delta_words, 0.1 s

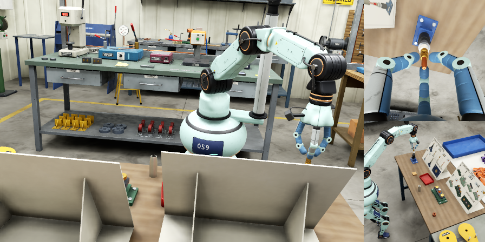R 401 372 895, 0 100 0, 30 0 95, 20, tips 0 -18 147, 16 9 146, -16 9 146. Base. Camera 561, 2 32 95, 100 -6 0

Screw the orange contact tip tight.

R right 0 ccw 16 open 1t500500500i500500500m500500500
